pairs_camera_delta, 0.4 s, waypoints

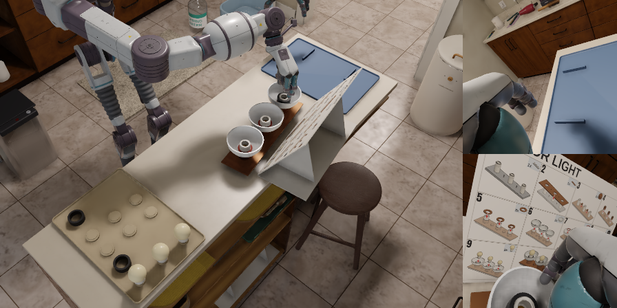R 198 -249 1657, 0 63 78, 39 72 -58, 35, tips 22 20 153, 21 97 155, 8 54 93. L 225 -596 1865, 0 63 77, -99 -11 9, 119, tips 22 22 148, 30 -138 149, 6 -138 150. Camera 1267, 0 -63 -78

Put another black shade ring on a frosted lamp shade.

R: position x=-80 y=+1 z=-44 rotation rx=+0.2 ry=-3.7 rz=-4.1 grip=+5 thumb thumb_x=-1 thumb_y=-4 thumb_z=+0 index index_x=+0 index_y=+3 index_z=+0 middle middle_x=+0 middle_y=+0 middle_z=+0 | L: position x=-1 y=+0 z=+0 rotation rx=+0.0 ry=+0.0 rz=+0.0 thumb thumb_x=+0 thumb_y=+0 thumb_z=+0
